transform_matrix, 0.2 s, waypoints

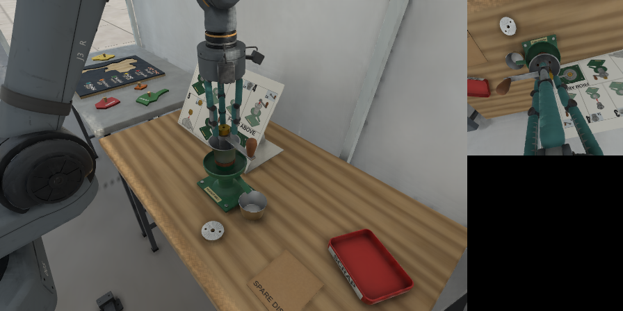R 581 100 225, 0 0 -100, -50 86 0, 38. Base. Camera 252 -338 573, 49 60 -63, 77 -64 -1
matrix: -0.864 -0.503 0.001 0.581 -0.503 0.864 0.003 0.100 -0.002 0.002 -1.000 0.225; gripper: 0.038
base: 0.000 0.000 0.000

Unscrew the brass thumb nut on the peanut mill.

matrix: -0.643 -0.766 0.001 0.581 -0.766 0.643 0.001 0.100 -0.001 0.000 -1.000 0.225; gripper: 0.025
